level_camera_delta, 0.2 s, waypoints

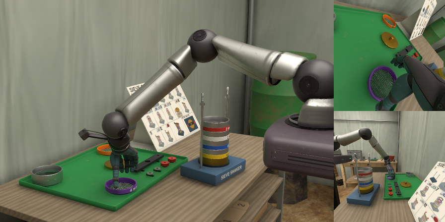R -152 507 1229, 0 100 0, 8 0 100, 96, tips 15 -18 120, 21 112 121, 4 113 122, -12 113 119, -28 110 98. Base. Camera 551, 0 23 97, 100 0 0

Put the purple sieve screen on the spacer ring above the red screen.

R500522500500500500500t500512504i500488504m500488503r500488503l500490507 B500500500
